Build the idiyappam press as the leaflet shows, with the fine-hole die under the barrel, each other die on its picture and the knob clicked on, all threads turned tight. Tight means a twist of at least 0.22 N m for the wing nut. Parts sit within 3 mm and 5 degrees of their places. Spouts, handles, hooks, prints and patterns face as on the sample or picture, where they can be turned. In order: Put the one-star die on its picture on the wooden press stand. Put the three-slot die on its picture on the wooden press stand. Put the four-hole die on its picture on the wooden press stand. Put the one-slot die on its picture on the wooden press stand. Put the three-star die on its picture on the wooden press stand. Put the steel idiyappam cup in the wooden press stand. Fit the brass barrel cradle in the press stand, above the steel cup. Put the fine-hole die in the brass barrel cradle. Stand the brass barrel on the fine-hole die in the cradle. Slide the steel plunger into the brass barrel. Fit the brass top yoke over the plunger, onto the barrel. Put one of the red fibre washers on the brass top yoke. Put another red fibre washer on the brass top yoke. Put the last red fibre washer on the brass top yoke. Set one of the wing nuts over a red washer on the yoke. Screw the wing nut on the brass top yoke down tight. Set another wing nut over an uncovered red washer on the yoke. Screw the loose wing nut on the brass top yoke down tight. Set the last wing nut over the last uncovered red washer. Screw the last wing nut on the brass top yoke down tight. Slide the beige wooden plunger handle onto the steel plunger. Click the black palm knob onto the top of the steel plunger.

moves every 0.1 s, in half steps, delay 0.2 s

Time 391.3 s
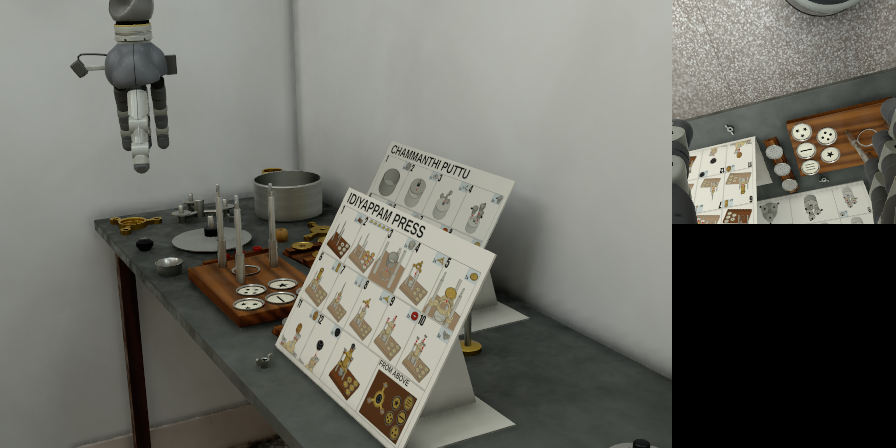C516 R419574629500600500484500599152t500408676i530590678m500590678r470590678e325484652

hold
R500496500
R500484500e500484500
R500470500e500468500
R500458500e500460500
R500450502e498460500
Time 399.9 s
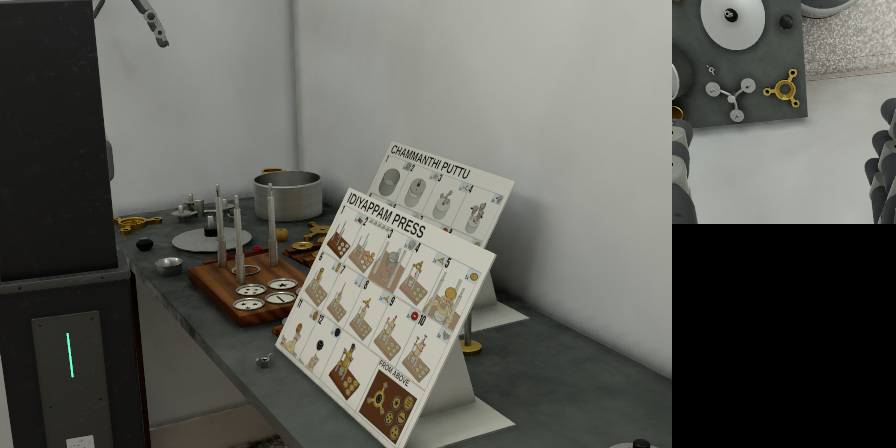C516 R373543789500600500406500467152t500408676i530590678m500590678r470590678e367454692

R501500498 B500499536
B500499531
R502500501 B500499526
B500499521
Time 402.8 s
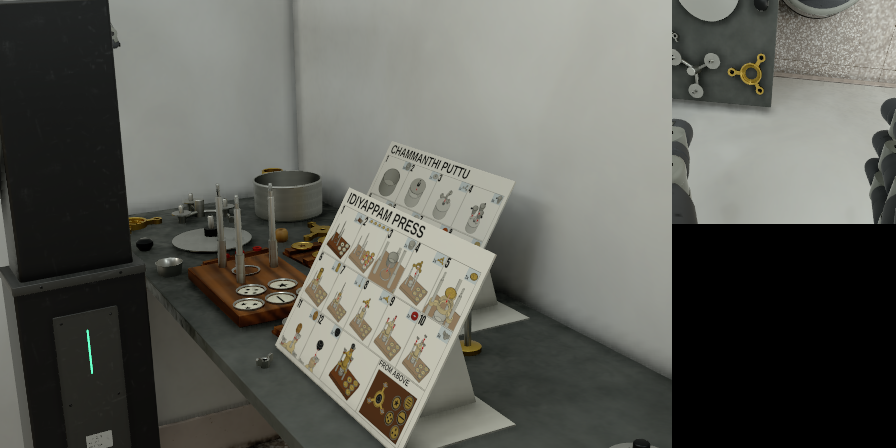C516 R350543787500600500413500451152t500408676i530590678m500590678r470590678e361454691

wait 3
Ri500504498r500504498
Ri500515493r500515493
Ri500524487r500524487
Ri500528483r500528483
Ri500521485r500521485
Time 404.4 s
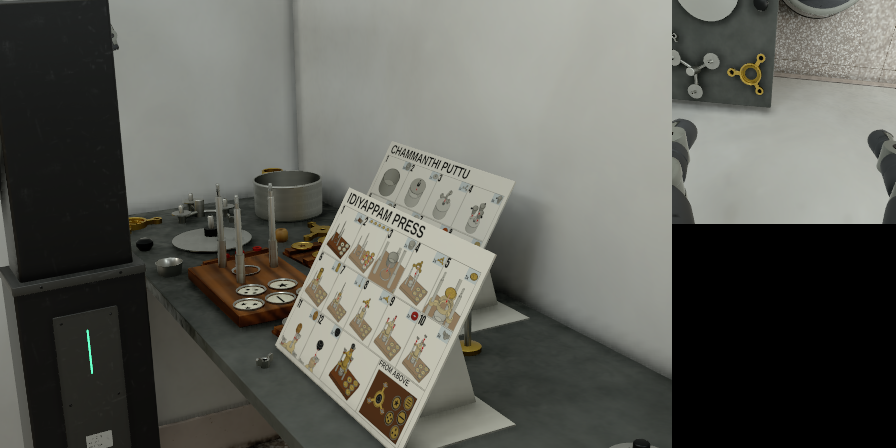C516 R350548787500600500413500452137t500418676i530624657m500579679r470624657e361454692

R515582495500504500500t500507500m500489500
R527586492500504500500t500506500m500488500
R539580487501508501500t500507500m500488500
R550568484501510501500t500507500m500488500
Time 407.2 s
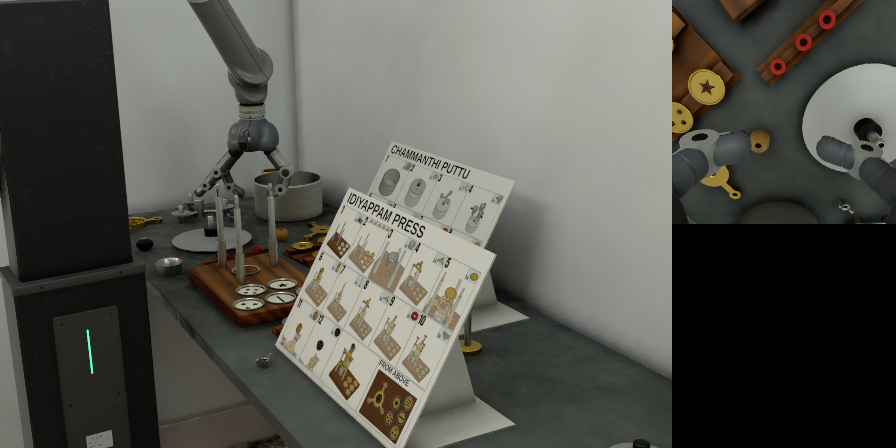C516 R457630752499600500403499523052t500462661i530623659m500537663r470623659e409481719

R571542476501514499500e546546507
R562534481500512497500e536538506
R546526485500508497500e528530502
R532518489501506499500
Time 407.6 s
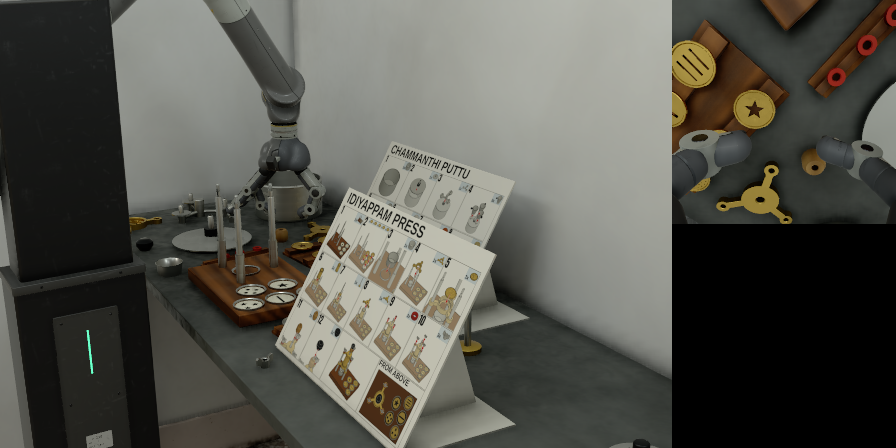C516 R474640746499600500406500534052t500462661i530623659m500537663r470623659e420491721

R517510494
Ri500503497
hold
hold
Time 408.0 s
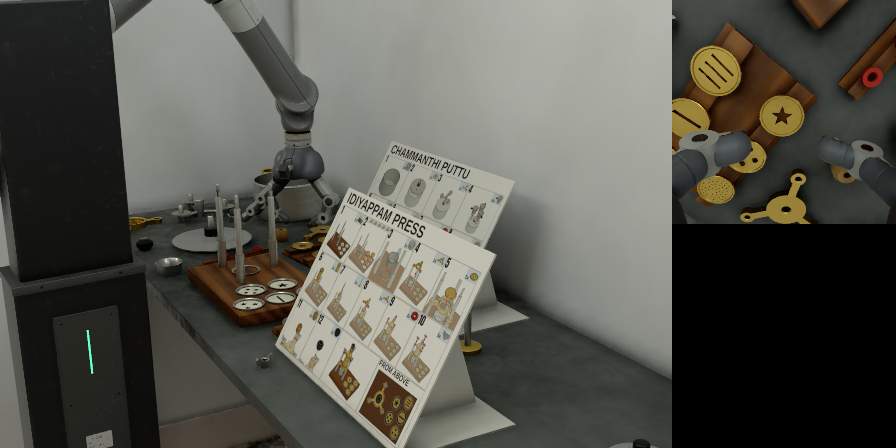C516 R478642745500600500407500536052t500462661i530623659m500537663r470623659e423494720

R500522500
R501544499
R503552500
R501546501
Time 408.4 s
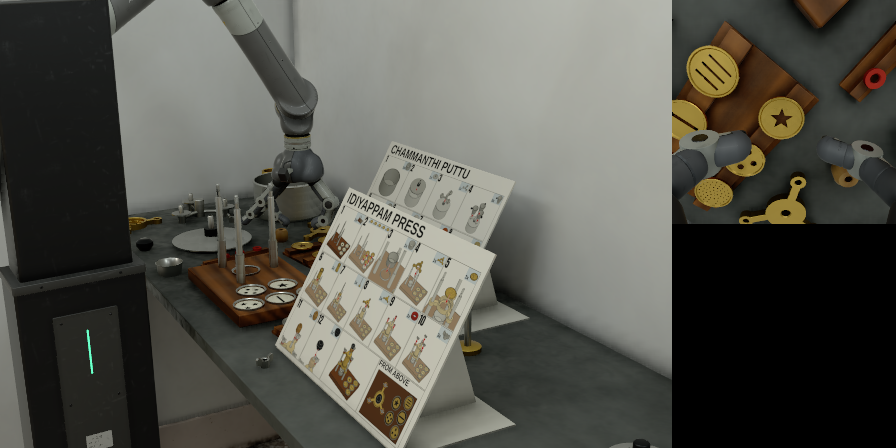C516 R478648745500600500407500536052t500462661i530622659m500537663r470623659e425497721

R499536501
R497524500
R500510500
hold
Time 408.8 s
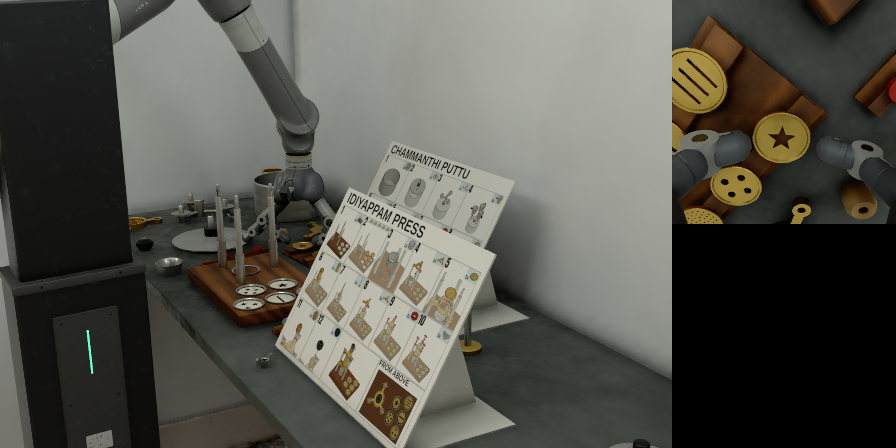C516 R478655745500600500407500536052t500462661i530622659m500537663r470623659e428503723

hold
R500500500t500504497i500502498m500496497r500502498
Rt500505497m500495497
Rm500495498
Ri500503497m500496499
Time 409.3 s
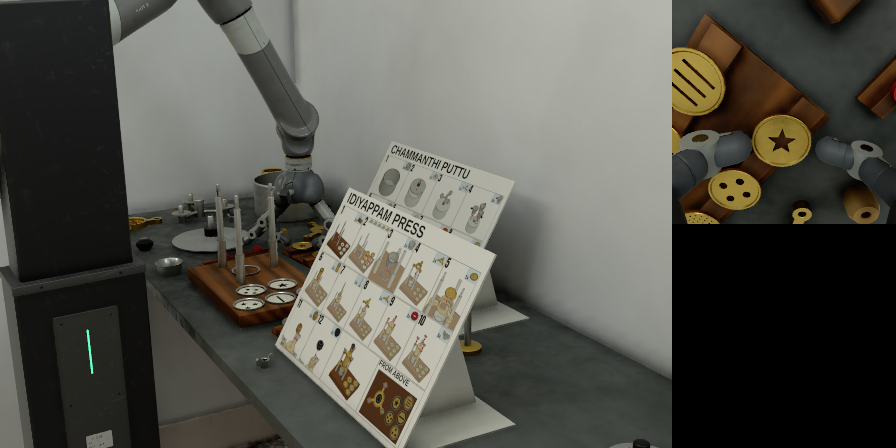C516 R478655745500600500407500536046t500464659i530622660m500534661r470622659e428503723

Rm500495500
Rt500501500m500495500
Rt500502500m500499500
Rt500505499i500503498m500497498r500502498
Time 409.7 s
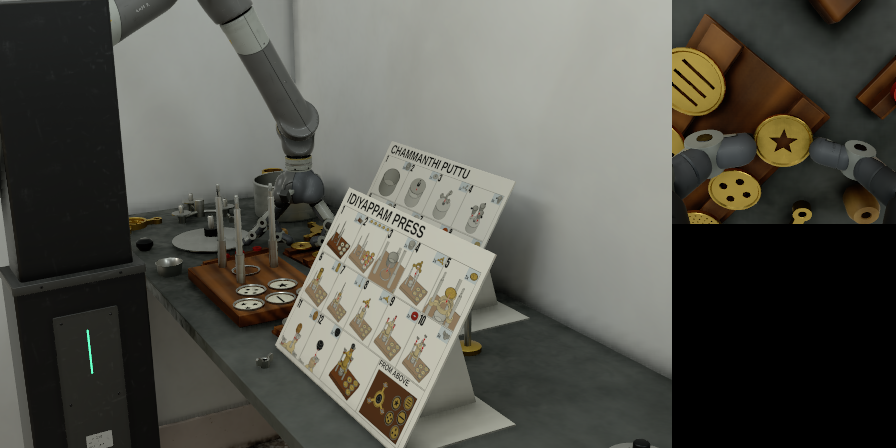C516 R478655745500600500407500536040t500466658i530621660m500530661r470622660e428503723

Rt500508498i500499501m500493497r500498501
Rt500509497i500494505m500489495r500494505
Ri500492506r500492506
Ri500491507r500494504
Ri500493505r500496503
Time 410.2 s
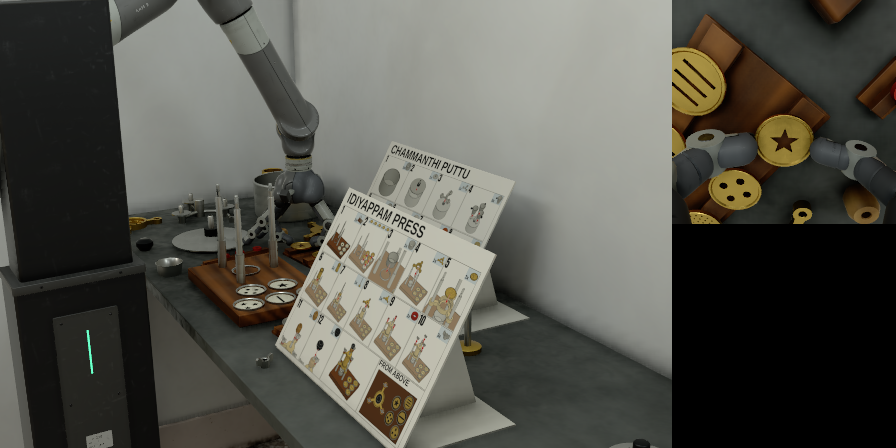C516 R478655745500600500407500536040t500467658i530619662m500531660r470615665e428503723

Ri500492505r500499501
hold
R500498500i500493504
R500486500i500493504
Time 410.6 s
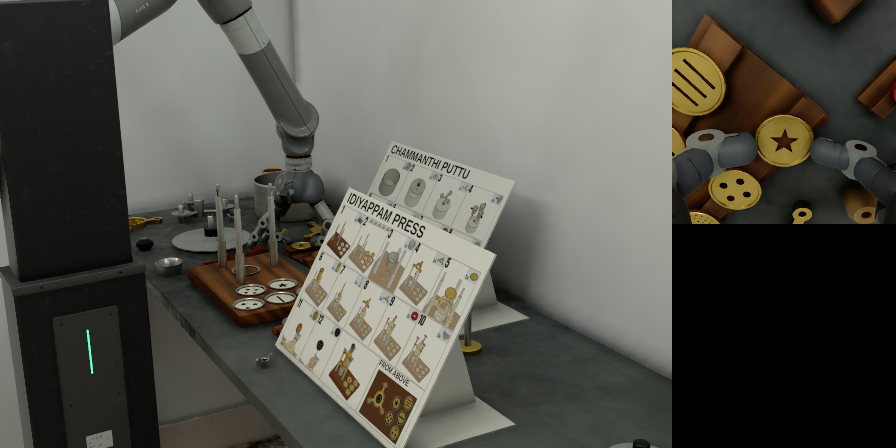C516 R478655745500600500407500536040t500467658i530607670m500531660r470608670e428503723

R499470499499502499500
R500454494499506499500i500494503r500499500
R500440489500512500500
R498432473500530500500
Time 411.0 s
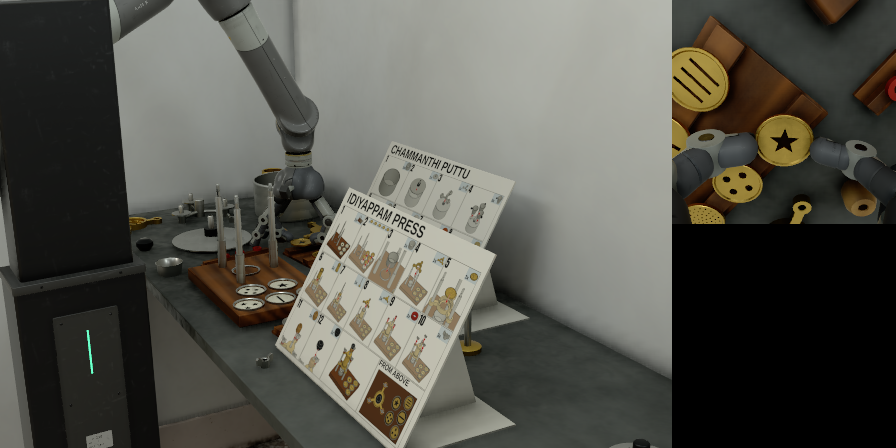C516 R478649745501600500407501538040t500467658i530600674m500531660r470608670e426499722

R494428456500548500500i500497501r500495503
R492424444500560503500i500497501r500493504e458442483
R493420434500568503500
R492418432499572501500
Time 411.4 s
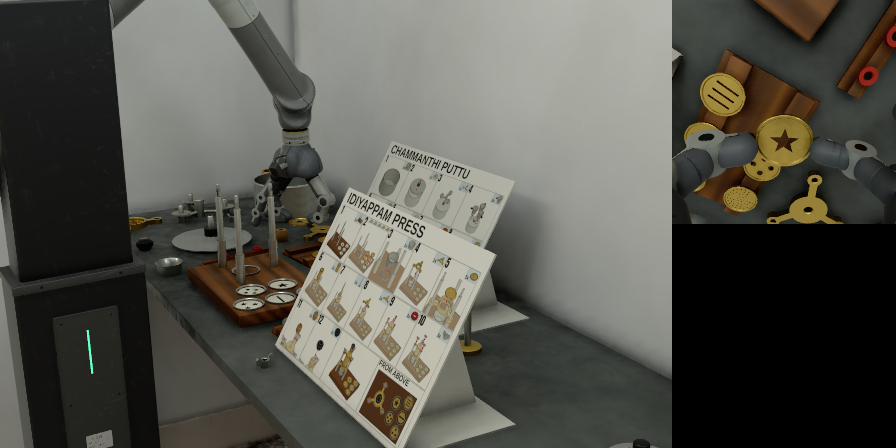C516 R477635738501600500421501561040t500467658i530597675m500531660r470605672e418486718

R492418432499574501500i500499500r500497501
R493418434499574501500
R495420432499572501500m500489496r500497501
R493424431499572501500r500496501
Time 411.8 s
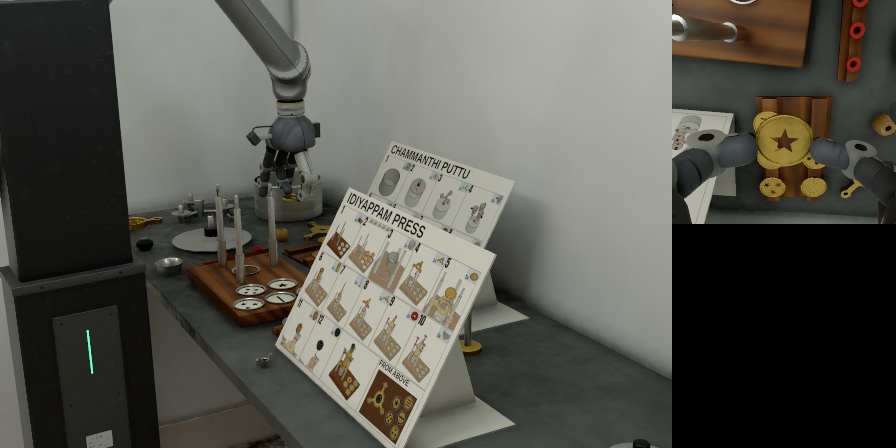C516 R475617723500600501465500594040t500467658i530595676m500531660r470599675e408474712

R493430431499574501500
R495444432499574501500
R495460432497572503500e474488495
R493484431497572503500e487498505
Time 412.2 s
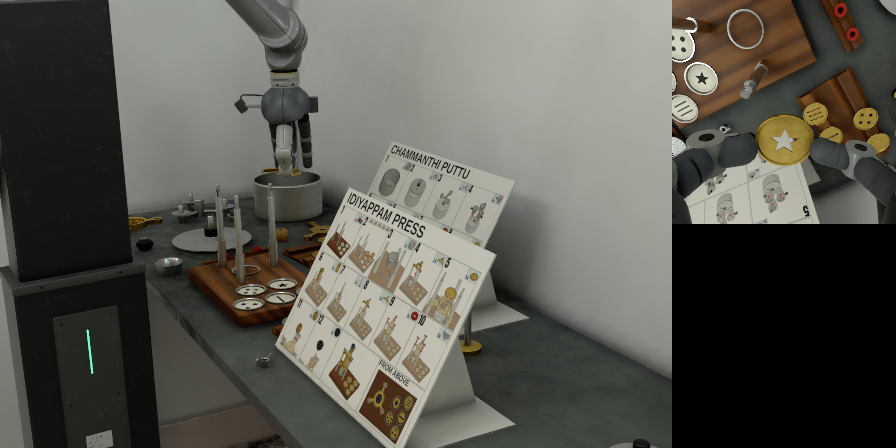C516 R474601708500600501520499598040t500467658i530594676m500531661r470595676e399466706

R493504434497572500500e502506510
R493526434499572501500e518514516
R495542432499572501500e530524520
R495552432497570500500e539532523
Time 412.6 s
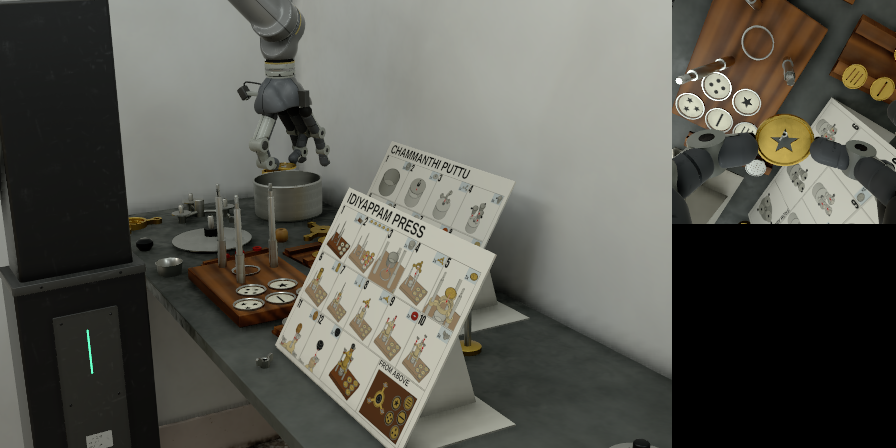C516 R472599693500600500569500572040t500467658i530595676m500531661r470595676e399467707

R493556437499566499500e543534521
R492558447500554500500e546536518
R494560462500538500500
R498570482499522499500
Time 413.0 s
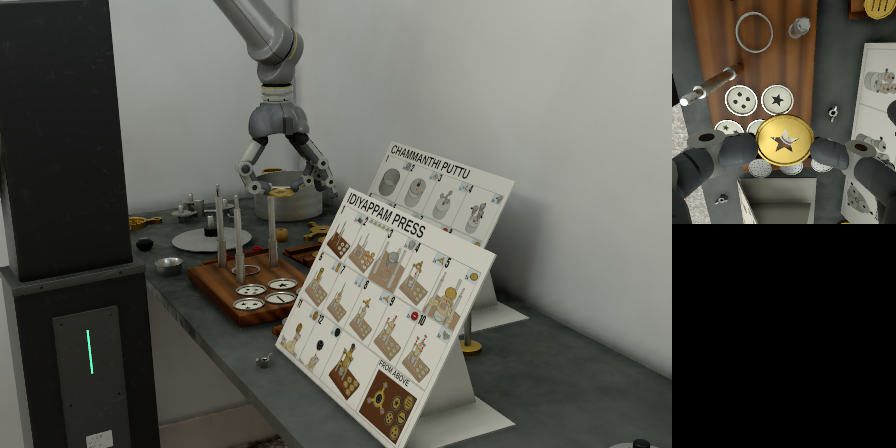C516 R471611679499600500596501527040t500467658i530595676m500531661r470595676e408475712

R498584493
R499598499
R500602500501500499500
R500582500
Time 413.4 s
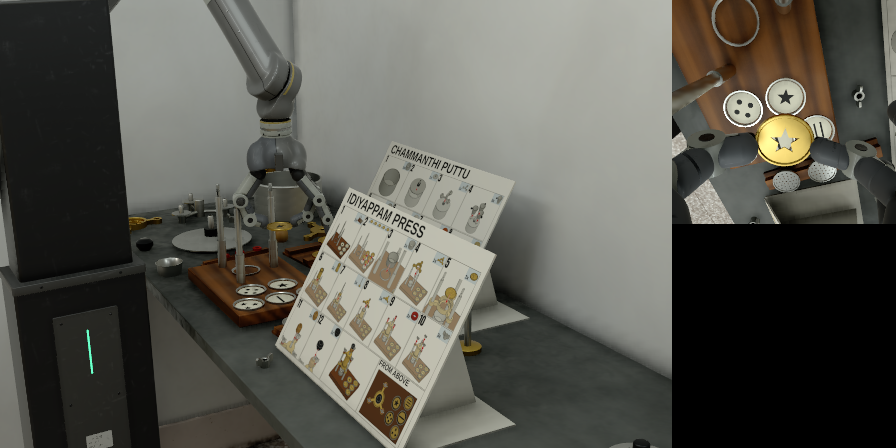C516 R470628675499600499599501513040t500467658i530595676m500531661r470595676e421485713

R499554501501498499500
R499526501
hold
hold
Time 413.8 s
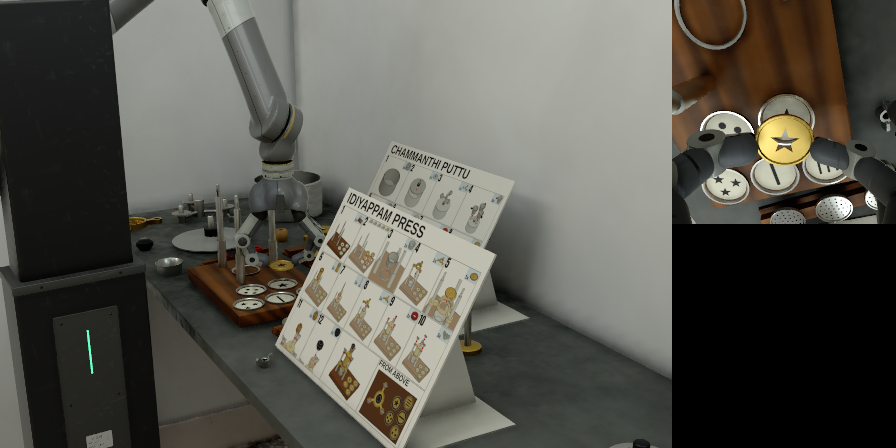C516 R470644675499600500599501513040t500467658i530595676m500531661r470595676e429493712

hold
R501518501e509516508
R503536503e519530506
R501536501
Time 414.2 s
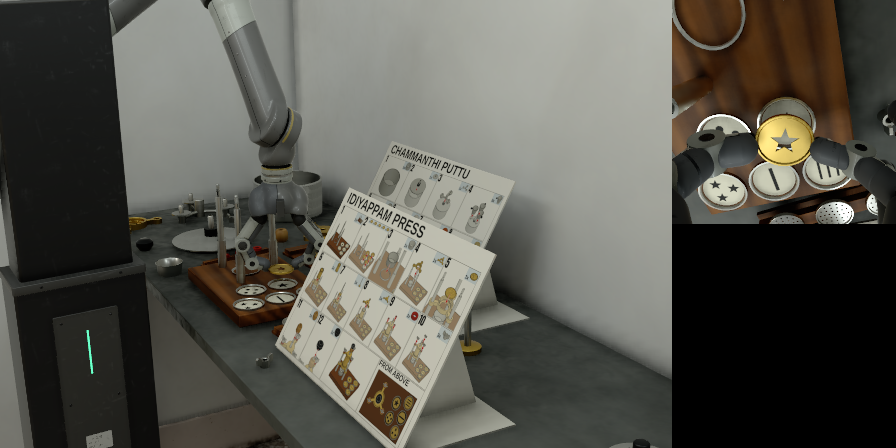C516 R470644675500600500599500513040t500467658i530595676m500531661r470595676e430495713

R501524499
hold
R500502500
hold
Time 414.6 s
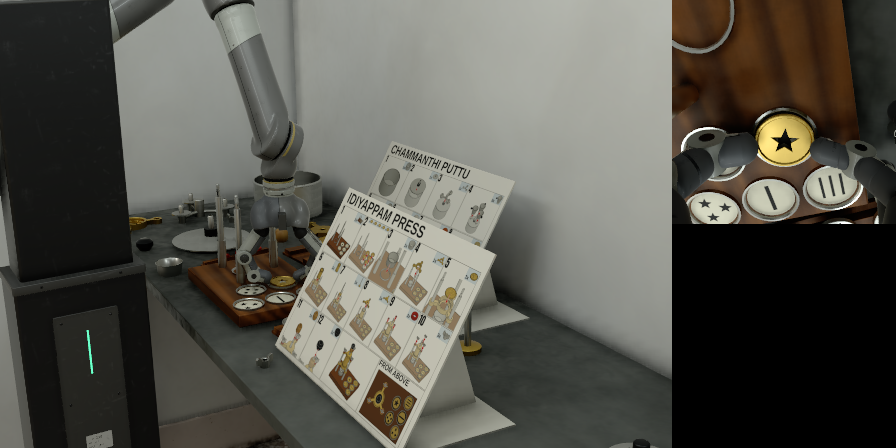C516 R471651675499600500599501514040t500467658i530595676m500531661r470595676e433499713

hold
Rt500506498m500492497
Rt500502499m500497499
Rt500499500m500501500
Rt500497500m500502500
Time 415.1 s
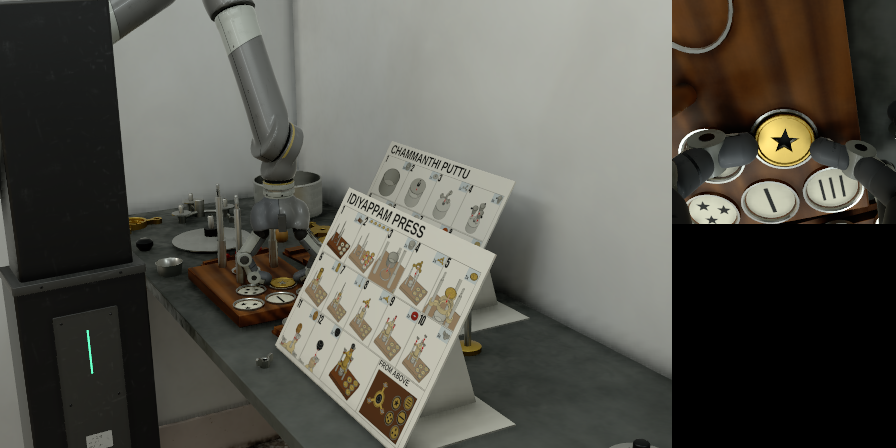C516 R471651675500600500599500514040t500467658i530595676m500531661r470595676e433499712

Rt500496500m500504500
Rt500496500i500502499r500502499
Rm500503500
Rm500502500
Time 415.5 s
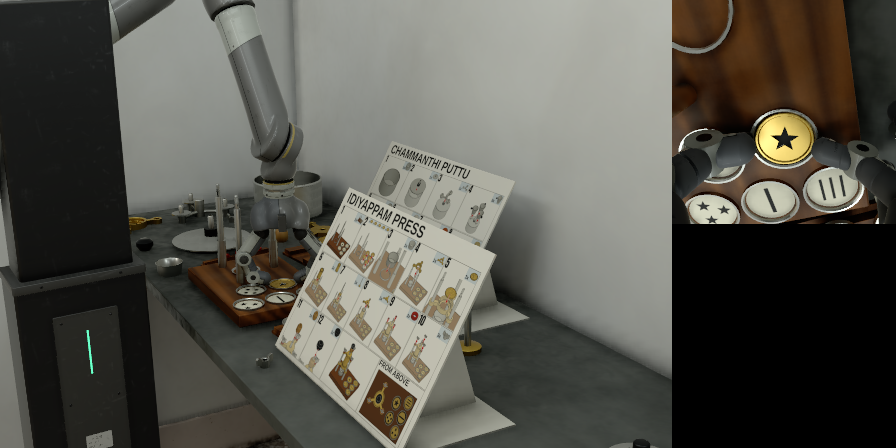C516 R471651675500600500599500514046t500465658i530595676m500534661r470595676e433499712

Rm500502500
hold
Ri500504498r500504498
Ri500514493m500499500r500513493
Ri500517491r500521488
R500496500t500498503i500519488m500501503r500519488
R500480500i500515489r500512491
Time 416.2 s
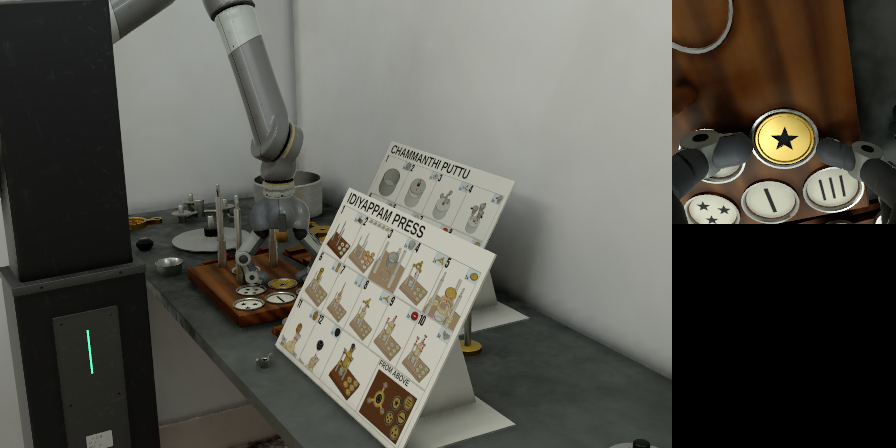C516 R471651675500600500599500514049t500463658i530608670m500535660r470608669e433499712

R500458500t500499502i500511491m500501502r500509493
R499428499
R500404500
R500390500i500502499r500502499
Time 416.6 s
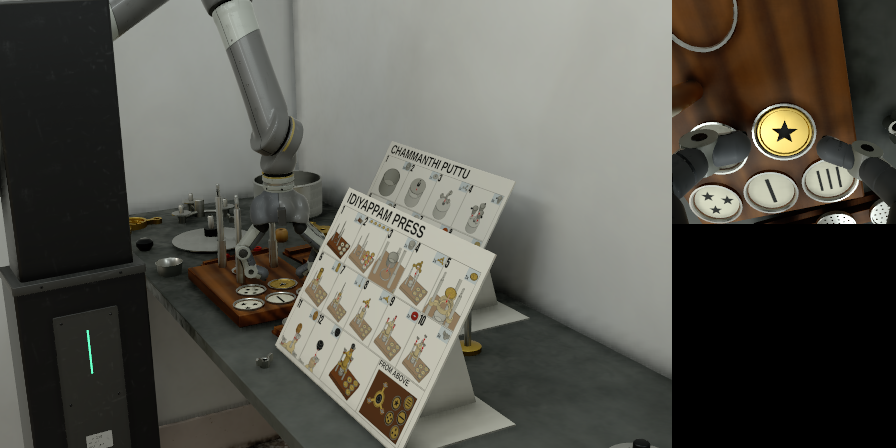C516 R471644675500600500599500514052t500461661i530622659m500537663r470622659e428492713

R500386500499498501500
R502404507499494501500
R506428517499490501500
R516450539499474501500r500502498
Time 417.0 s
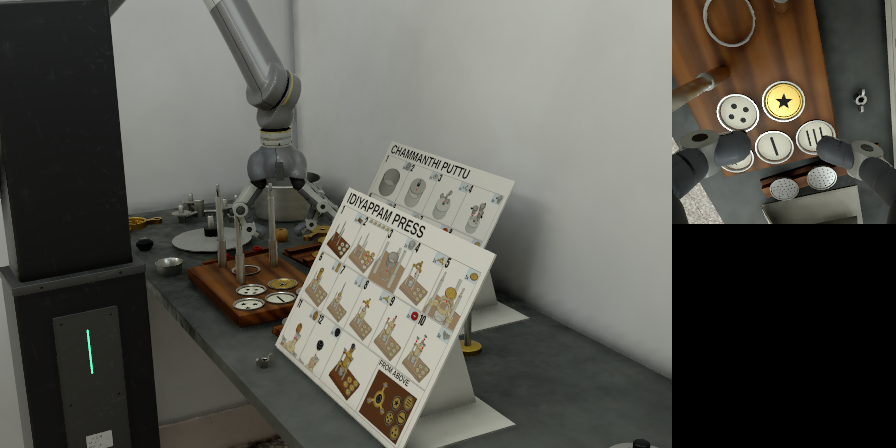C516 R471619676500600500599500516051t500462661i530625657m500537663r470623658e413478712

R524464563499456501500r500502498e474488511
R532466587500442500500e478494512
R536468599500434500500
R536478599500432500500r500503497
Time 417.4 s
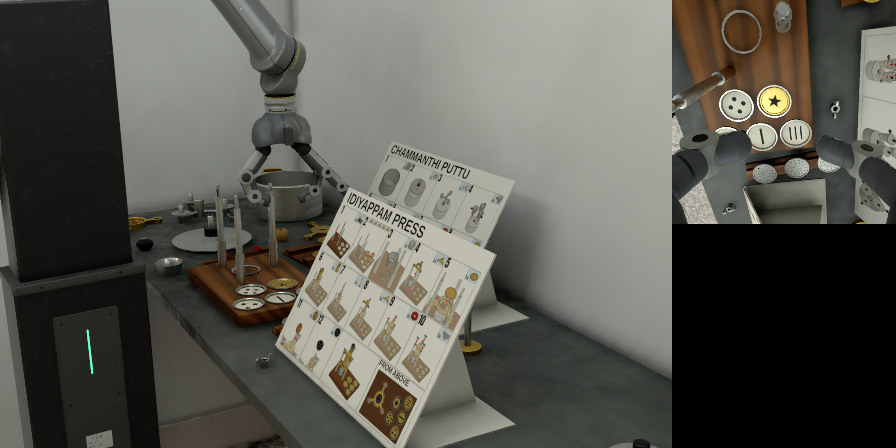C516 R475610686500600500592500539051t500462661i530625657m500537663r470623659e406474713

R535496592500436500500
R530530582500444500500t500499500
R527564574501450501500
R525590567503454500500
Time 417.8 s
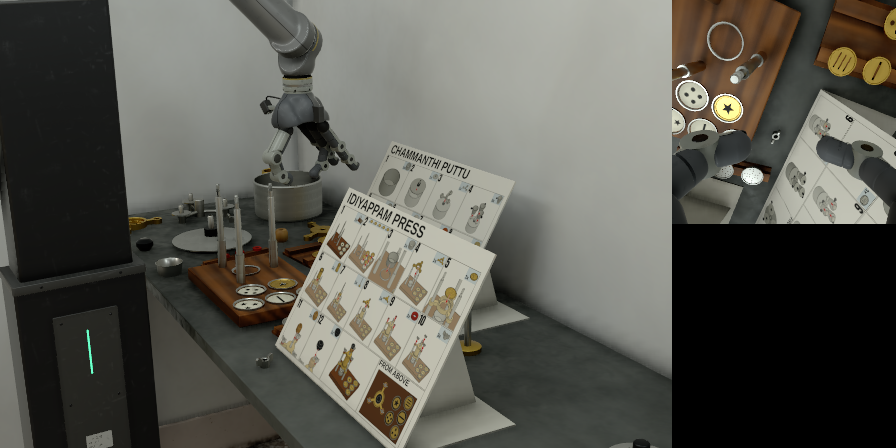C516 R483607707500600499562500579051t500462661i530625657m500537663r470623659e407477716

R524604560501458499500
R519604553501464499500
R516594548503468497500
R513570533503476497500e529548516
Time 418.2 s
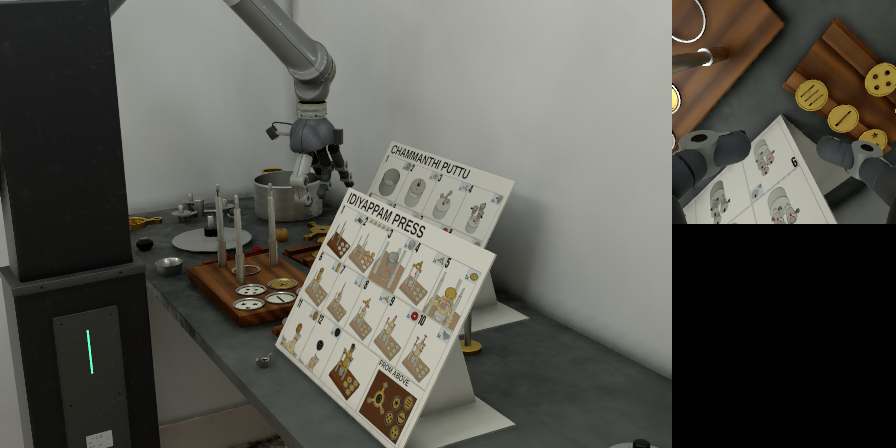C516 R488627722499600499531501595052t500461661i530625657m500537663r470622659e419491722

R508548521501486499500
R505524510501494499500
hold
R500498497501500499500
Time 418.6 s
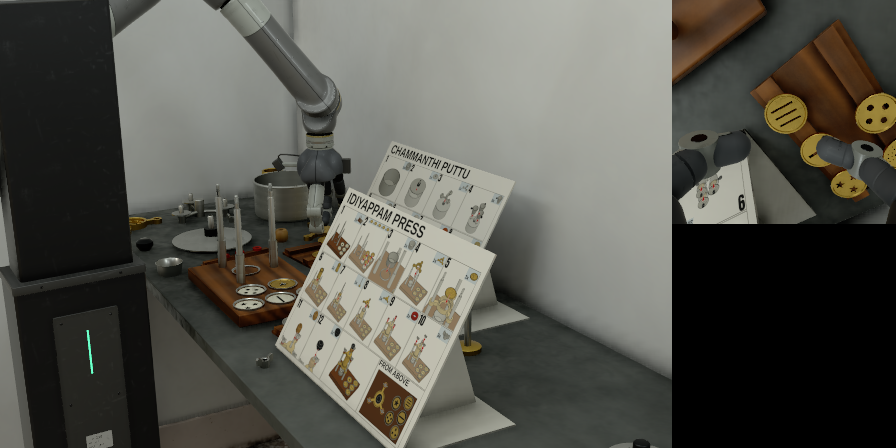C516 R490642729499600499515501599052t500461661i530625657m500537663r470622659e424500725

hold
R500504500
R500524500
R499544499
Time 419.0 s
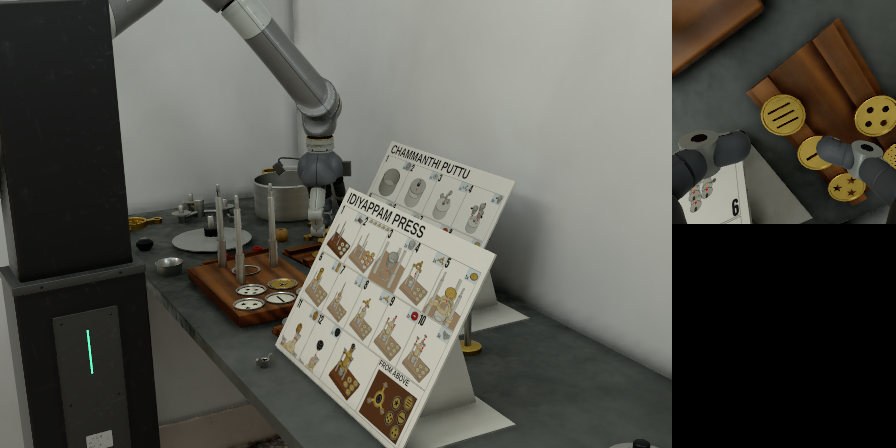C516 R490642729500600500515500599052t500461661i530625657m500537663r470622659e424500725

R499550499501500499500
R500546500
R500536500
R500524500
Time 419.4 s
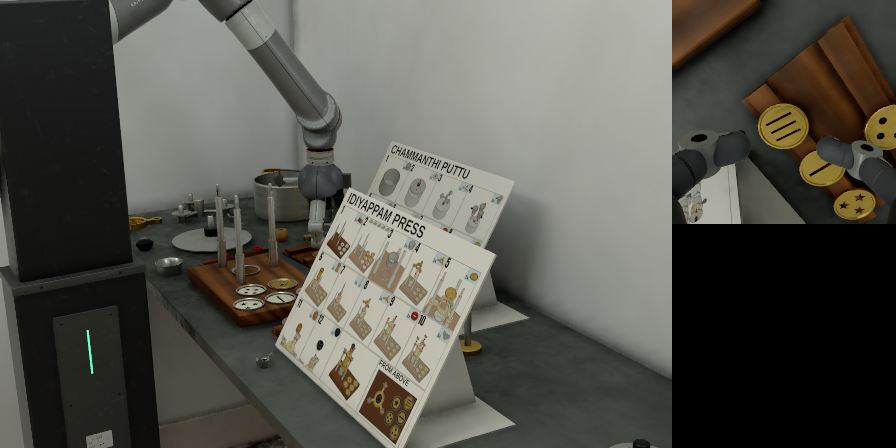C516 R490651729500600500515500599052t500461661i530625657m500537663r470622659e428506725

R500512500
hold
hold
hold
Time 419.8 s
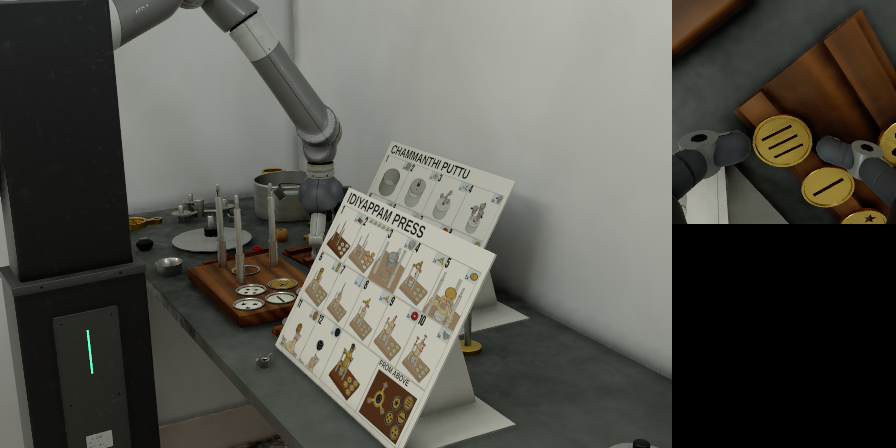C516 R490655728500600500515500599052t500461661i530625657m500537663r470622659e429508725

Rt500505497m500495497r500502498
hold
hold
Rm500497499
Rm500495500
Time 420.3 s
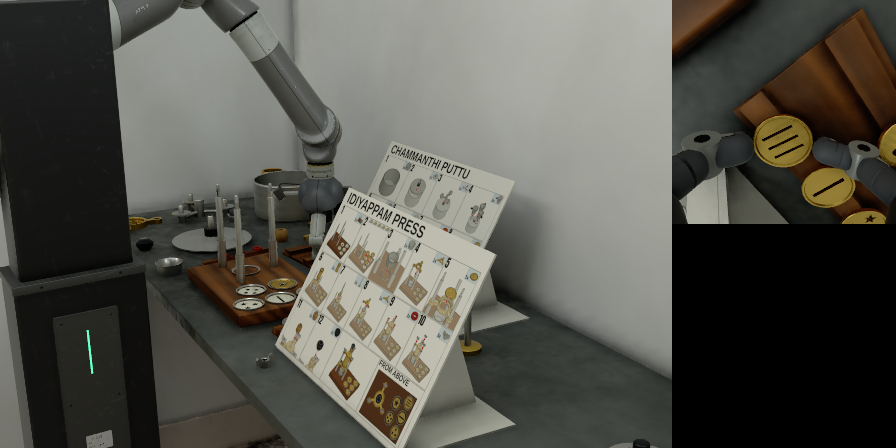C516 R490655728501600501515499599042t500466657i530625657m500531660r470621660e429508725

Rt500501501m500495500
Rt500497502m500495500
Rt500505499i500499501m500497498
Rt500508498i500496504m500495497r500499500
Rt500511496i500493506m500492496r500495504
Rt500509497i500491507r500492506
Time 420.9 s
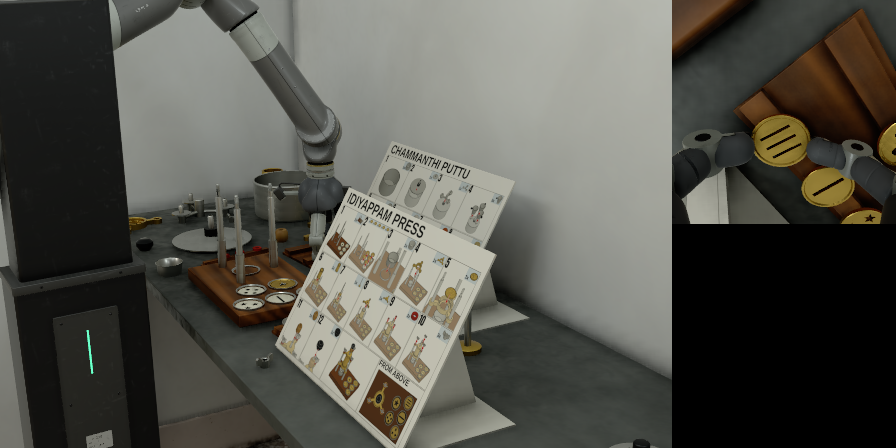C516 R490655728501600501515499599040t500465659i530624657m500529660r470621660e429508725

Ri500490508m500489496r500494505
Ri500493505r500494504
Ri500496503
hold
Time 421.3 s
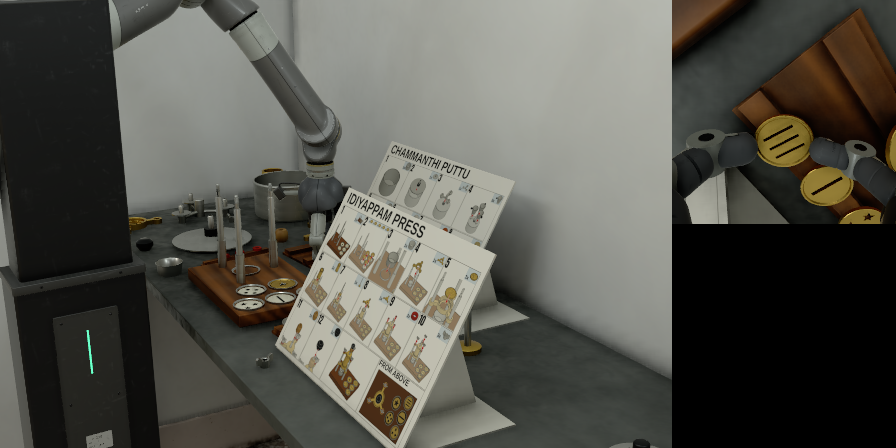C516 R490655729501600501515498599040t500467659i530612667m500530660r470613667e429507725

R497494497i500496503r500493505
R497482497r500492505
R498462493
R499440486m500489496r500499500
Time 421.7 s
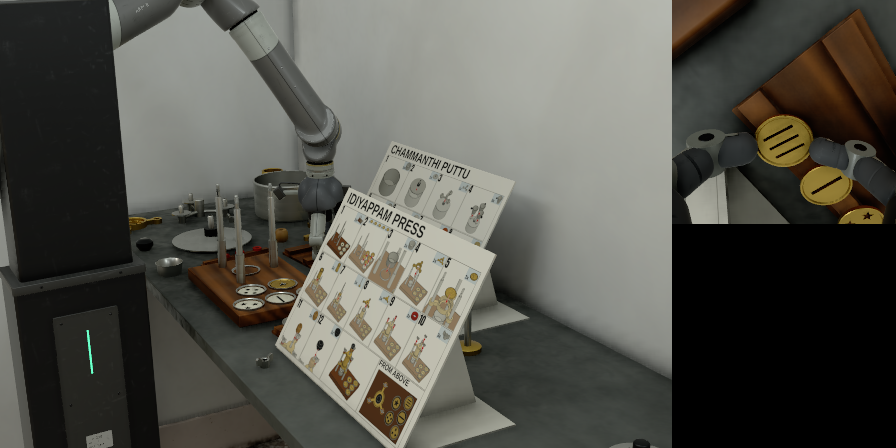C516 R490653728501600501516499599040t500467659i530610669m500530660r470607671e429506725

R497422468501500501500r500498501
R496410442503500500500r500496502e477428460
R496408425506500500500e478424447
R493412417
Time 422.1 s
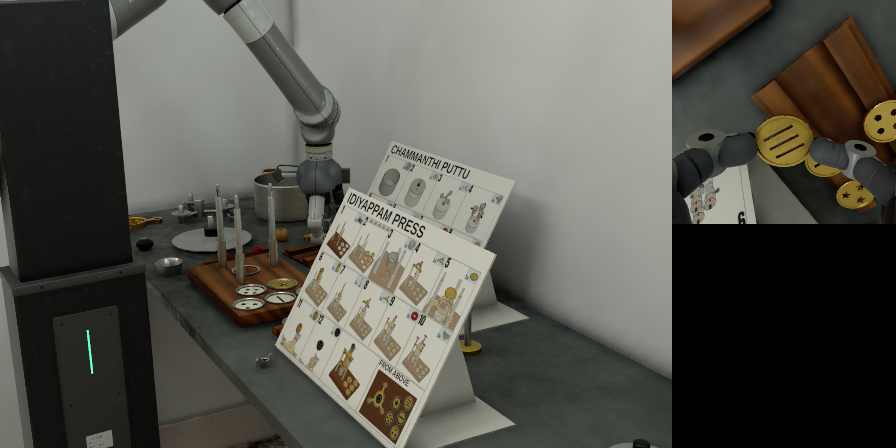C516 R490637721501600502515498599040t500467659i530608670m500530660r470603673e424493719

R494428412504498501500r500497501
R492456411504498501500
R493490404504500501500r500497501
R493522396507500501500r500496501
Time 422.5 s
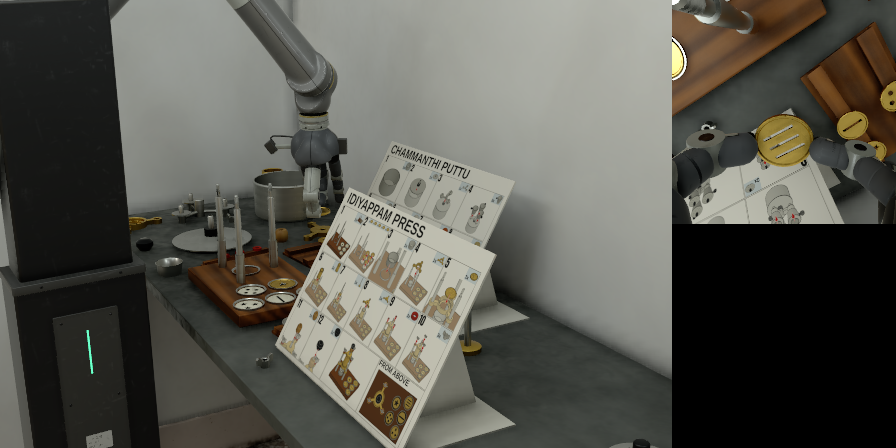C516 R488622703501600506514494599040t500467659i530608670m500530660r470598675e421480705

R492542391507498501500
R491552389506498500500
R492554397506500500500e549530444
R491554407506500500500e547540467
